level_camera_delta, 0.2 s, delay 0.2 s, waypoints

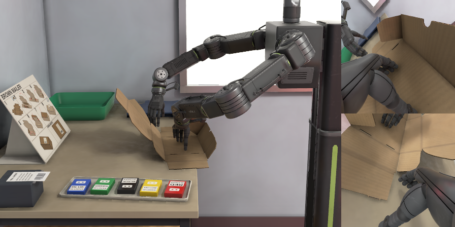R -59 586 2161, 5 98 20, -26 20 -94, 81, tips 13 -11 103, 18 89 104, 3 90 105, -11 90 102, -23 88 86. L 44 613 1883, -1 100 3, 5 4 -100, 81, tips 13 12 102, 18 -89 104, 3 -90 105, -11 -90 102, -24 -88 86. Base. Camera 1425, 0 25 97, 100 2 0

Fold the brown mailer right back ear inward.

R498502499500500500500i500501500m500500500r500501499l500501499 L502513496497502499493t498495501i500499501m501523502r499501500l500500500 B500500500
